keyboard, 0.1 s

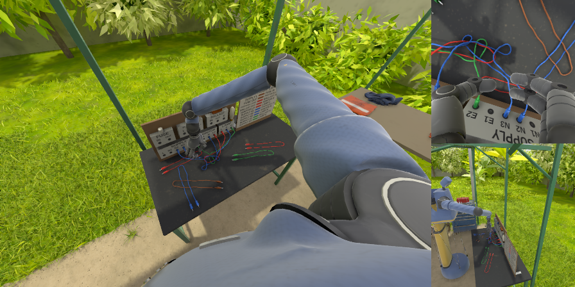R -125 787 595, -1 100 5, -67 3 -74, 24, tips 0 -24 158, 15 22 160, -15 23 160. Base. Head -23 49. Camera 919, 0 76 65, 100 0 0

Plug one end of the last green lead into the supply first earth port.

> d26 f1 w6 k1 q4
